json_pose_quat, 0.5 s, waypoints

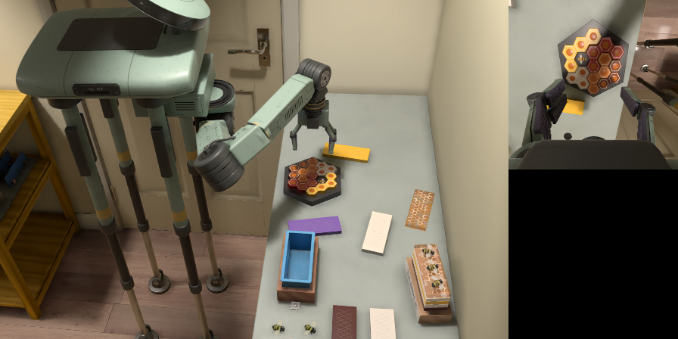R 514 -60 126, 0 0 -100, -100 3 0, 91. Base. Camera 506 -1365 1242, -9 73 -68, 100 7 -6
{"arm": {"position": [0.514, -0.060, 0.126], "rotation": [0.000, 0.698, -0.716, -0.002], "gripper": 0.091}, "base": [0.000, 0.000, 0.000]}

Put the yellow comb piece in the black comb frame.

{"done": true}
